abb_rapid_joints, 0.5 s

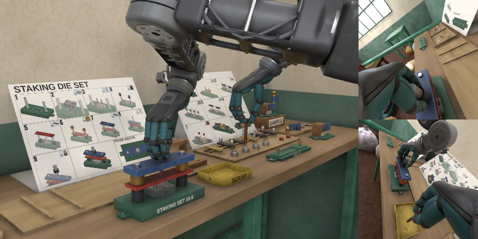R joints 90 33 -87 108 -102 58 -158, 497 25 176, 0 -1 -100, 56 83 -1, 5, tips 15 37 124, 21 56 125, 3 59 125, -12 52 122. L joints 108 39 -119 95 92 -108 163, 515 297 129, 0 0 -100, 39 -92 0, 28, tips 15 -23 124, 21 -67 126, 4 -65 125, -12 -60 122. Torso joints 331. Base. Camera -165 759 354, 78 -60 -18, -61 -80 0
T_ROB_R: MoveAbsJ [89.8,33.0,-87.3,107.6,-102.3,58.1,-158.0], vmax, fine, tool0;
T_ROB_R: g_MoveTo 5.4;
T_ROB_R: Set_thumb [14.7,36.9,123.8];
T_ROB_R: Set_index [21.2,56.0,124.7];
T_ROB_R: Set_middle [3.3,58.6,125.0];
T_ROB_R: Set_ring [-12.5,52.3,121.9];
T_ROB_L: MoveAbsJ [107.9,39.2,-118.7,94.6,91.8,-107.8,162.7], vmax, fine, tool0;
T_ROB_L: g_MoveTo 28.0;
T_ROB_L: Set_thumb [14.7,-23.1,124.5];
T_ROB_L: Set_index [20.9,-66.9,125.8];
T_ROB_L: Set_middle [3.7,-65.3,125.4];
T_ROB_L: Set_ring [-12.5,-60.2,121.6];
Set_torso [331.3];
Set_base [0.0,0.0,0.0];

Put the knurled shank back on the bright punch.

T_ROB_R: g_MoveTo 0.0;
T_ROB_R: Set_thumb [14.9,49.3,119.3];
T_ROB_R: Set_index [20.3,52.1,123.6];
T_ROB_R: Set_middle [4.2,49.8,121.1];
T_ROB_R: Set_ring [-12.5,52.7,121.8];
T_ROB_L: MoveAbsJ [114.5,52.9,-123.8,117.2,63.6,-88.0,119.4], vmax, fine, tool0;
T_ROB_L: g_MoveTo 13.4;
T_ROB_L: Set_thumb [16.3,-40.9,120.4];
T_ROB_L: Set_index [20.2,-55.5,122.8];
T_ROB_L: Set_middle [4.2,-59.7,123.5];
T_ROB_L: Set_ring [-12.5,-60.1,121.7];
